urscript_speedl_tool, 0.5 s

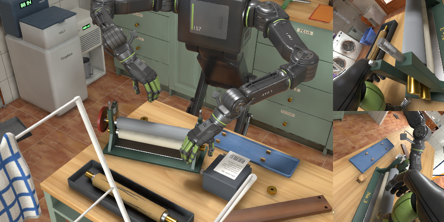R -74 803 1204, -3 100 1, 92 3 -40, 47, tips 15 16 124, 21 77 125, 4 78 125, -13 78 122, -27 80 109. L 103 926 1021, -1 99 -11, 96 3 26, 69, tips 15 -5 125, 21 -89 125, 4 -89 126, -12 -89 121, -27 -89 109. Base. Camera 1011, 0 59 81, 100 0 0

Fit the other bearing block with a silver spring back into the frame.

speedl(in_tool([0.114, 0.176, 0.094, -0.08, 0.53, 0.27]), a=5) # right
rq_move(130) # right
set_thumb([0.000, 0.000, 0.000]) # right
set_index([0.000, 0.000, 0.000]) # right
set_middle([0.000, 0.000, 0.000]) # right
set_ring([0.000, 0.000, 0.000]) # right
set_little([0.000, 0.000, 0.000]) # right
speedl(in_tool([0.005, 0.002, 0.048, 0.00, -0.01, -0.01]), a=5) # left
rq_move(74) # left
set_thumb([0.000, 0.000, 0.000]) # left
set_index([0.000, 0.000, 0.000]) # left
set_middle([0.000, 0.000, 0.000]) # left
set_ring([0.000, 0.000, 0.000]) # left
set_little([-0.001, -0.002, -0.001]) # left
set_base([0.000, 0.000, 0.000])
